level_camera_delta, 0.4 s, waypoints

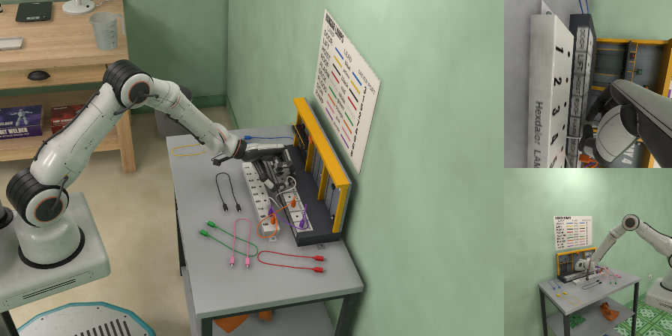R 169 1184 1286, 59 56 -58, 73 -8 68, 0, tips 23 53 154, 26 80 157, 9 64 89, -15 61 79, -32 60 72. Base. Camera 2033, 3 65 76, 100 -4 0

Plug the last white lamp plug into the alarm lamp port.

R501500500500500500502t500497500i500503500m500500500r500500500l500500500 B500500500
